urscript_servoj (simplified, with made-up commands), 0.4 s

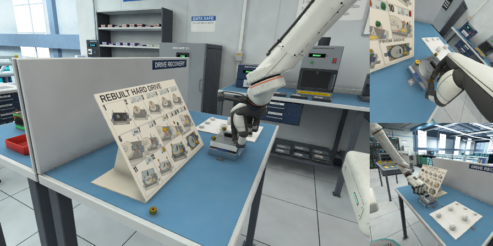R joints -4 12 135 -80 45 115, 509 -91 52, 2 -3 -100, 44 -90 3, 0, tips 24 51 153, 26 83 156, 9 61 101, -14 57 90, -30 56 80. Torso joints 590. Base. Camera 341 658 369, 43 -85 -31, -88 -47 4
servoj([-0.0712, 0.2081, 2.3592, -1.4042, 0.7792, 2.0027])
rq_move(255)
set_thumb([0.024, 0.051, 0.153])
set_index([0.026, 0.083, 0.156])
set_middle([0.009, 0.061, 0.101])
set_ring([-0.014, 0.057, 0.090])
set_little([-0.030, 0.056, 0.080])
set_torso([0.590])
set_base([0.000, 0.000, 0.0000])

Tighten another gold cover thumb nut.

servoj([-0.1196, 0.3684, 2.1182, -1.1386, 1.1869, 2.0387])
set_thumb([0.027, 0.069, 0.145])
set_index([0.030, 0.065, 0.147])
set_middle([0.009, 0.061, 0.093])
set_ring([-0.014, 0.058, 0.083])
set_little([-0.030, 0.057, 0.075])
set_base([0.000, 0.000, 0.0001])
